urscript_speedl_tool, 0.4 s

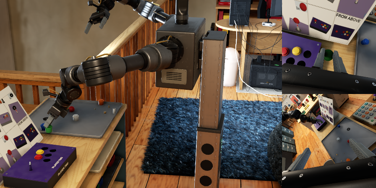R -262 486 2285, -30 57 -77, -75 36 55, 110. L -415 782 1693, -57 82 11, 19 -1 98, 23. Camera 1784, 0 36 93, 100 0 0

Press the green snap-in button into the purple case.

speedl(in_tool([0.000, 0.000, 0.000, 0.00, 0.00, 0.00]), a=5) # right
rq_move(0) # right
speedl(in_tool([-0.043, -0.149, 0.038, 0.14, 0.00, -0.21]), a=5) # left
rq_move(254) # left
